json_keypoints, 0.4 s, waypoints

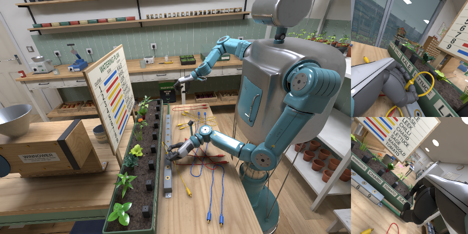R 444 -332 175, 36 0 -93, 93 0 36, 12, tips 17 28 106, 18 66 108, 6 44 74. L 542 120 62, 91 -21 -36, -22 -97 0, 9, tips 18 -30 107, 18 -64 108, 6 -43 74. Base. Camera 479 717 652, 1 -84 -54, -100 3 -7
{"right": {"points": [401.2, -331.2, 287.2, 429.5, -331.6, 169.5, 459.4, -331.5, 181.0], "thumb": [17.4, 27.6, 106.5], "index": [17.7, 65.8, 108.0], "middle": [6.2, 43.6, 74.2]}, "left": {"points": [432.9, 145.4, 105.2, 538.8, 106.5, 61.8, 545.2, 134.4, 61.7], "thumb": [17.5, -29.9, 106.6], "index": [17.6, -63.6, 108.1], "middle": [6.3, -43.4, 74.5]}, "base": [0.0, 0.0, 0.000]}

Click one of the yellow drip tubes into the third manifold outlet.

{"right": {"points": [401.2, -331.2, 287.2, 429.3, -331.6, 169.4, 459.5, -331.5, 181.1], "thumb": [17.0, 26.8, 107.0], "index": [17.6, 66.0, 108.1], "middle": [6.2, 43.6, 74.3]}, "left": {"points": [436.9, 147.0, 111.0, 543.7, 112.0, 67.6, 548.3, 132.0, 67.6], "thumb": [17.7, -35.5, 106.2], "index": [18.9, -57.3, 107.7], "middle": [6.1, -44.0, 73.9]}, "base": [-0.2, -0.2, 0.000]}
